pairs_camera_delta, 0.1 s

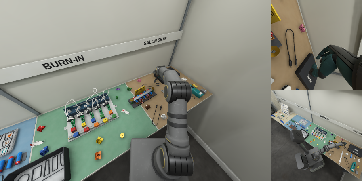R 207 -133 854, 47 36 81, -49 -65 58, 10, tips 14 23 90, 14 56 92, 5 36 62. Base. Head 0 48. Camera 698, 0 -67 -74

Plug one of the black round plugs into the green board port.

position x=-1 y=+25 z=+34 grip=-1 thumb thumb_x=+0 thumb_y=-1 thumb_z=+0 index index_x=+0 index_y=+0 index_z=+0 middle middle_x=+0 middle_y=+0 middle_z=-1 | base forward=+0 left=+0 turn_left=+0.0
